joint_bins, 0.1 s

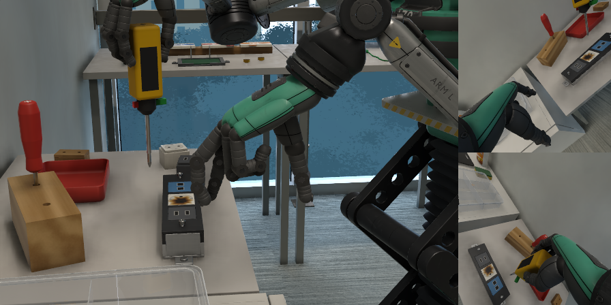R joints 67 36 -45 116 49 -98 42, 501 -94 252, -1 -1 -100, 97 24 -1, 35, tips 18 21 124, 20 72 126, 3 71 125, -13 70 121, -28 67 109. L joints 17 29 -2 129 38 -96 4, 447 211 142, -1 0 -100, -93 37 0, 93, tips 15 7 124, 23 -98 127, 6 -103 125, -10 -40 66, -21 -39 60. Torso joints 259. Base. Camera 690 822 394, -31 -90 -30, -94 33 -1

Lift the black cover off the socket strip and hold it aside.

135 116 123 109 121 132 127 53 128 128 128 128 128 128 128 128 128 128 128 128 128 128 128 132 121 110 127 111 128 140 226 128 133 127 128 128 128 128 128 128 128 129 129 128 128 128 128 128 128 128
